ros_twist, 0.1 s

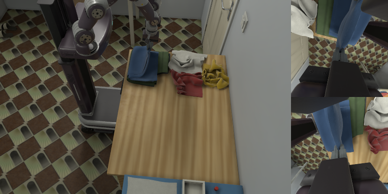R 395 -35 1012, -9 -1 -100, 100 1 -9, 6. L 398 103 1011, -8 0 -100, -99 -11 8, 5. Base. Camera 496 -1177 2140, -6 56 -83, 99 10 -1

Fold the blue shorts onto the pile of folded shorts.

right_twist: {linear: {x: 0.102, y: 0.002, z: -0.075}, angular: {x: -0.01, y: 0.14, z: 0.01}}
right_gripper: {position: 0.005}
left_twist: {linear: {x: 0.099, y: -0.006, z: -0.076}, angular: {x: -0.01, y: 0.14, z: -0.01}}
left_gripper: {position: 0.004}
cmd_vel: {linear: {x: 0.000, y: 0.000}, angular: {z: 0.00}}
